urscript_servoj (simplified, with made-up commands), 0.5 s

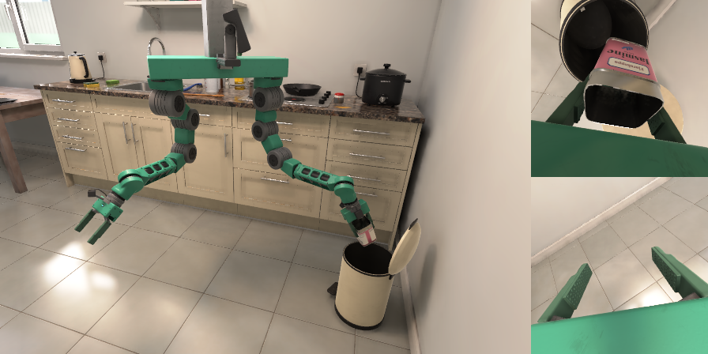R joints 39 -52 53 96 141 56 16, 321 -588 617, 39 -71 -59, -87 -48 0, 104. L joints 25 -6 34 64 140 81 126, 487 533 489, 25 42 -87, 10 89 45, 73. Torso joints 30. Base. Camera 1391 -312 1271, -85 33 -41, 35 93 2
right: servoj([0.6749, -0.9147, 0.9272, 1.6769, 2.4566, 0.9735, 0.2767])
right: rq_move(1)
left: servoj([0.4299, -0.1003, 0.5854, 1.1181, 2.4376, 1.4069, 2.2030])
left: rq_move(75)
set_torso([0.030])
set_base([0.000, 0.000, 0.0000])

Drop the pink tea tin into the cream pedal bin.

right: servoj([0.6732, -0.9144, 0.9268, 1.6767, 2.4542, 0.9740, 0.2794])
left: servoj([0.4562, 0.1403, 0.3415, 0.8358, 2.4994, 1.0579, 2.4016])
left: rq_move(103)
set_base([0.000, 0.000, 0.0002])
